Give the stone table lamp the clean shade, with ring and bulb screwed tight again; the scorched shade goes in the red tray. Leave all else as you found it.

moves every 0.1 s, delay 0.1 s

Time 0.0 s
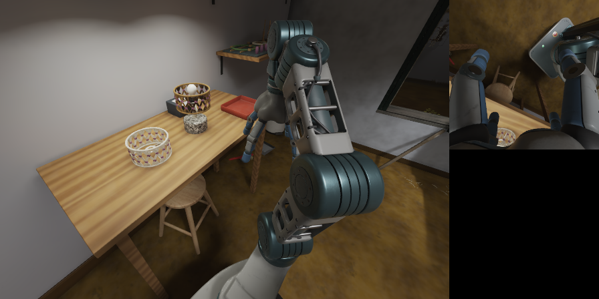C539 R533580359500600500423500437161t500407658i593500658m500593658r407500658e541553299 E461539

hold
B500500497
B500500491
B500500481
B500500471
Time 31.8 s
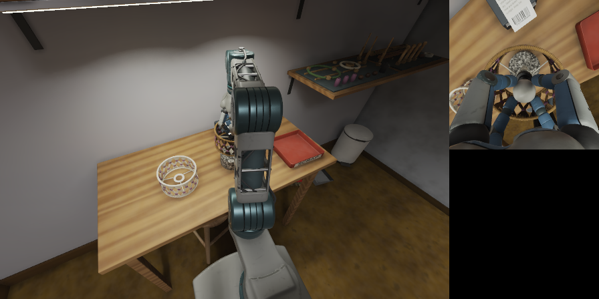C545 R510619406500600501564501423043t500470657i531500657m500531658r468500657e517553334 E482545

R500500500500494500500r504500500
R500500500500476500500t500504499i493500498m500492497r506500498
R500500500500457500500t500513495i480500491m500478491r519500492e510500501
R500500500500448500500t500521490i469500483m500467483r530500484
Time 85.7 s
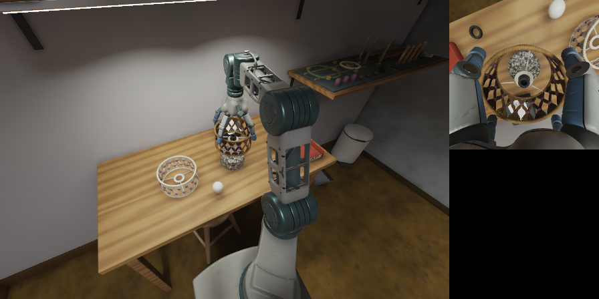C545 R510622406500600501419500559161t500407656i593500657m500595656r405500656e535556338 E482545

Ri498500501m500489501r511500501
Rt500504502i494500503m500497502r503500502
Rt500508503i488500505m500493504r508500504
Rt500511504i483500505m500489505r512500505
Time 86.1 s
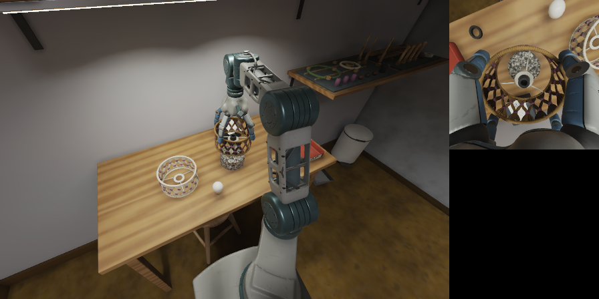C545 R510622406500600500419500559161t500409657i591500658m500593657r406500657e535556338 E482545

Rr513500505
Ri485500504
Ri486500504
Rt500509503
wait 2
R500497500
R500489500
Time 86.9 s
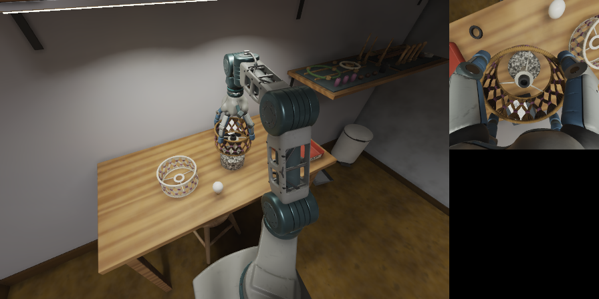C545 R510621406500600501419500559161t500409657i590500658m500593657r407500657e535556338 E482545

R500481500
R500477500
R508474502500502500500
R522472505500505500500e501499503
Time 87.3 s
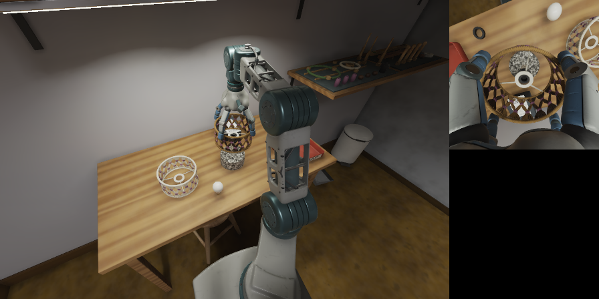C545 R510614406500600501419500559161t500409657i590500658m500593657r407500657e534555338 E482545

R538477509500507500500e505499504
R549490511500508500500
R555502513500509500500
R558509514500510500500
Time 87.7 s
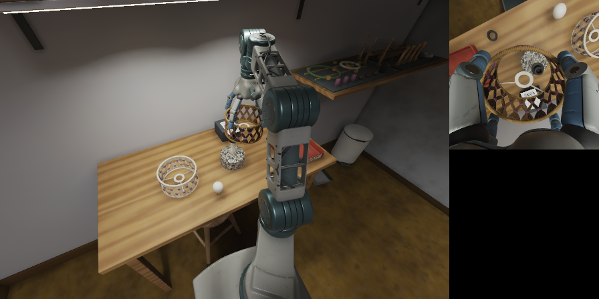C545 R530607411500600500427499569161t500409657i590500658m500593657r407500657e539556340 E482545

R555514513500510500500
R554519513500510500500
R554522513500510500500e517507511
R553524512500511500500e519508512
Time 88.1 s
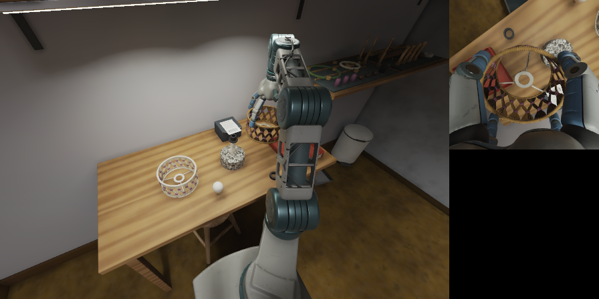C545 R551613416500600500437500577161t500409657i590500658m500593657r407500657e548559346 E482545

R550525511501510500500
R552524511501510500500
R552524512501510500500
R550526513500510500500
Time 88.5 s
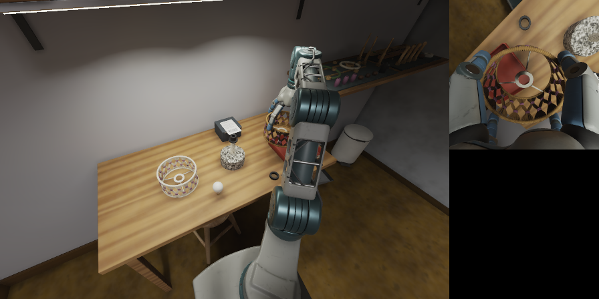C545 R573623421500600500449500586161t500409657i590500658m500593657r407500657e558565352 E482545

R546527512500508500500
R539527509501507500500
R526523507501505500500
R514518504500503500500
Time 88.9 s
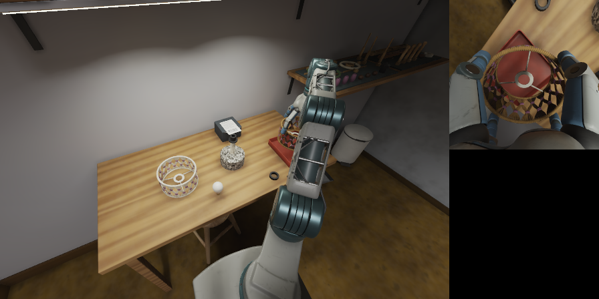C545 R592636426499600500460500592161t500409657i590500658m500593657r407500657e567574358 E482545

R507512502500502499500
R502506501
hold
hold
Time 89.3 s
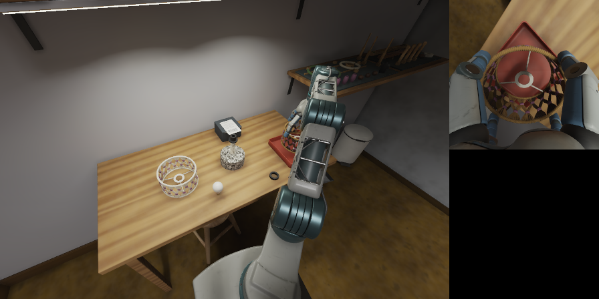C545 R594639426500600500462500592161t500409657i590500658m500593657r407500657e568575359 E482545

hold
hold
hold
R500509501
R500518501
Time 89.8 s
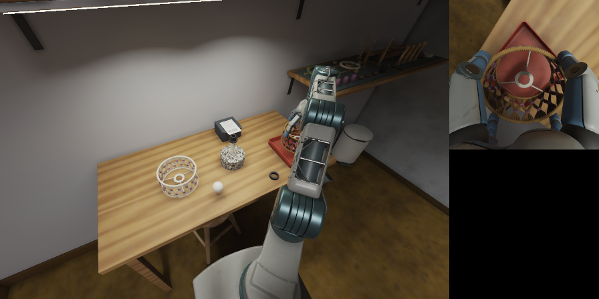C545 R594640426500600500462500592161t500409657i590500658m500593657r407500657e568575359 E482545

R500523501
R500521501m499488504
R500515500
R500508500
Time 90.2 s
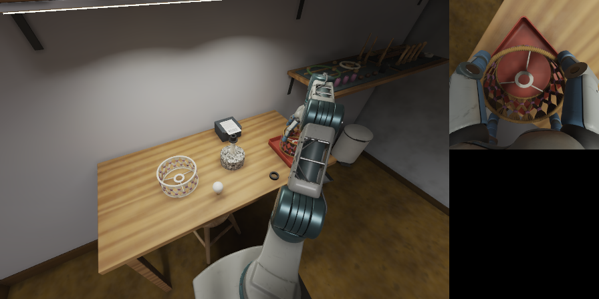C545 R594650427500600500462500592161t500409657i590500658m500593657r407500657e568576360 E482545

R499505500
R499504500
hold
hold
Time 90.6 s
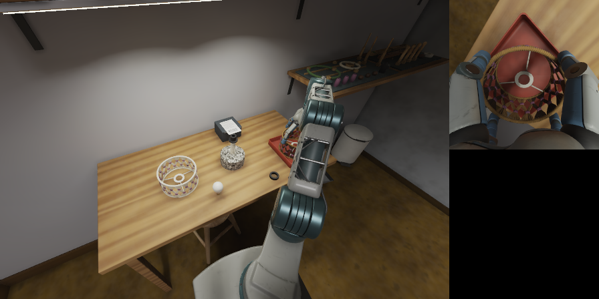C545 R593651427500600500462500592161t500409657i590500658m500593657r407500657e568576360 E482545

hold
Rt500507502i490500503m499491503r509500503
Rt500502501i497500501m500497501r503500501
Rt500499500i501500500m500501500r499500500
Rt500497500i503500500m500503499r497500499
Rt500495499i505500499m500505498r495500498
Rt500485492i515500492m500513492r487500491
Rt500488493i512500493m500510494r490500494
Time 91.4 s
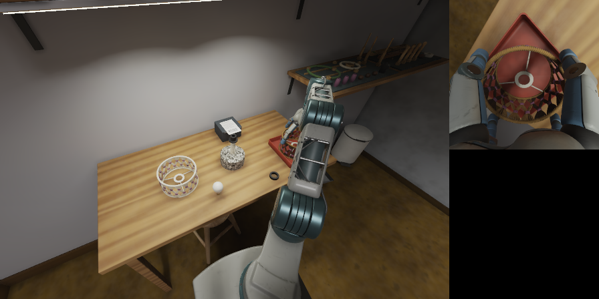C545 R594651427500600500462500592161t500402655i597500656m500598655r401500655e568576360 E482545

hold
Rr498500499
hold
Rt500501500
R500499500
R500497500
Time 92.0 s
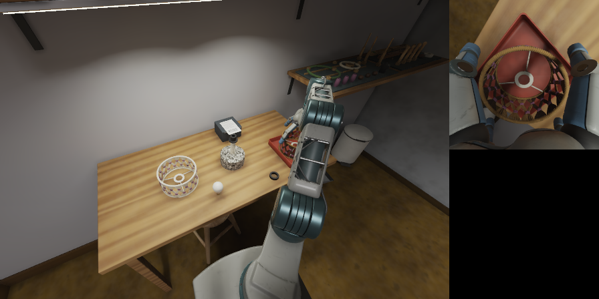C545 R594651427500600500462500592161t500395650i606500650m500605650r394500650e568576360 E482545

R500487500
R497476499
R482468493501497500500
R465467487500493500500
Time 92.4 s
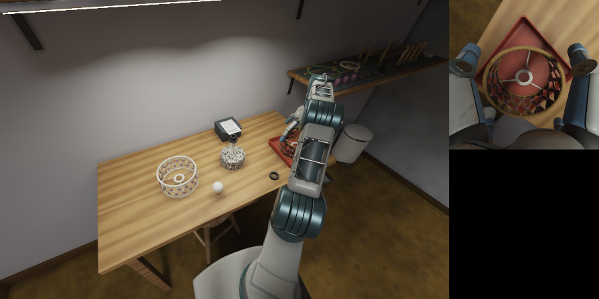C545 R592644426500600500461500592161t500395650i606500650m500605650r394500650e566573357 E482545

R451472482500490500500
R445479481500490500500
R443482480499489500500
R442482479499488500500e477482475
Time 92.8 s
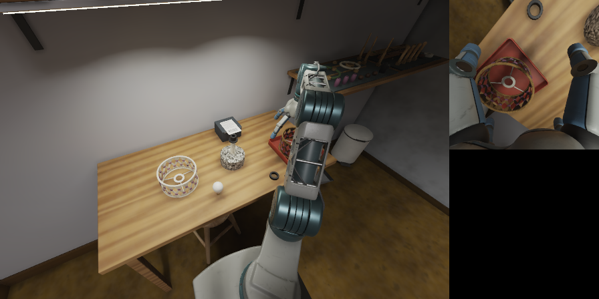C545 R569632418500600501447499585161t500395650i606500650m500605650r394500650e554560347 E482545

R442484479499488501500e479485476
R443485479499488501500e479487477
R441487479499487500500
R440490479499486500500
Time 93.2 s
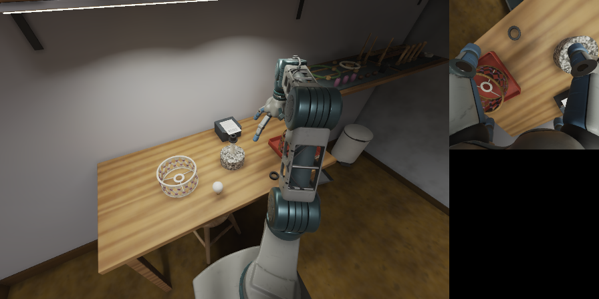C545 R544626409500600501433500574161t500395650i606500650m500605650r394500650e545554336 E482545

R441494479499486501500
R441497479499486501500
R441499479500486500500
R440499479500486500500
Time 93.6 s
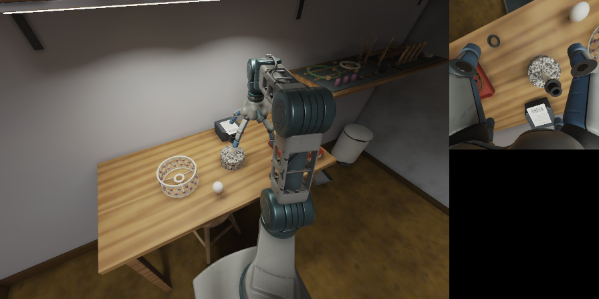C545 R522624401500600501420500561161t500395650i606500650m500605650r394500650e536552329 E482545

R440500479499486500500
R441501479499487501500
R441503479500487501500
R442505479500487500500
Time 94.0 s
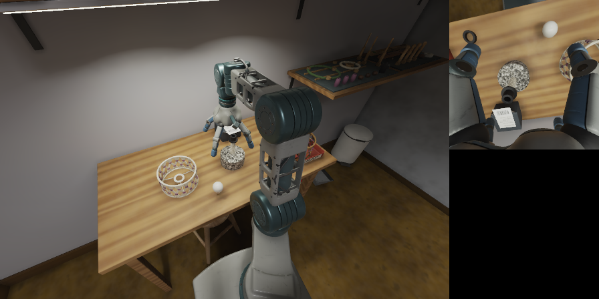C545 R494625390500600501409500541161t500395650i606500650m500605650r394500650e528551327 E482545

R442510480500487500500
R443515480500488501500
R444519480500488501500
R446522480500489500500
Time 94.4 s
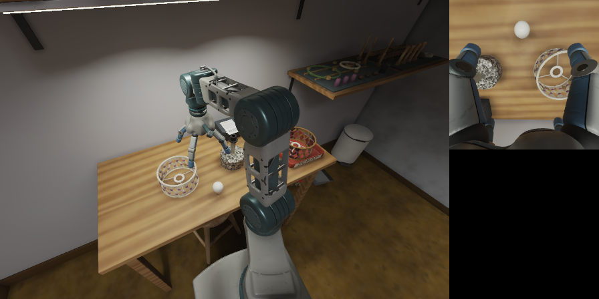C545 R473629383500600501404500526161t500395650i606500650m500605650r394500650e516552328 E482545

R451522483500490500500
R459521485500492501500
R471517490500495501500
R483514494500497501500
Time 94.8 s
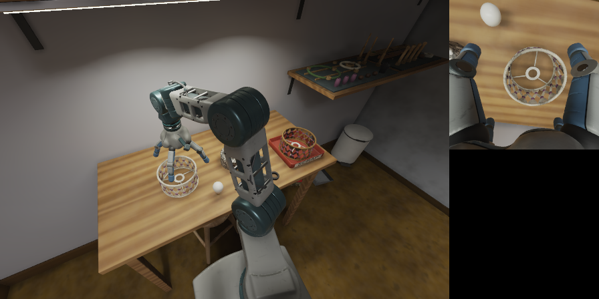C545 R453639376500600501401500513161t500395650i606500650m500605650r394500650e505554330 E482545

R492508497
hold
R500500500500500500500
hold
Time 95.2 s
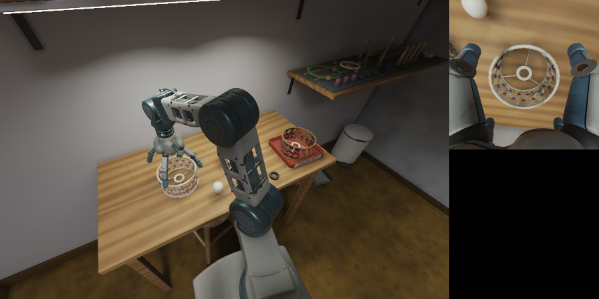C545 R450642374500600501401500511161t500395650i606500650m500605650r394500650e503555330 E482545

hold
R500509500
R500518500
R500522500
